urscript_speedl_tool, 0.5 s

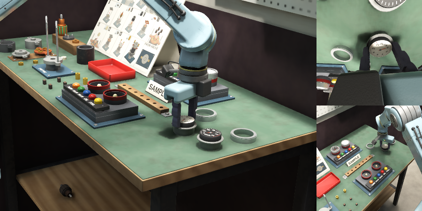R 89 461 1136, 0 100 0, -65 0 -76, 47. Camera 496, 1 36 93, 100 -3 0

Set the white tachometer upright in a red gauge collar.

speedl(in_tool([-0.002, 0.000, -0.024, 0.00, 0.00, 0.02]), a=5)
rq_move(111)
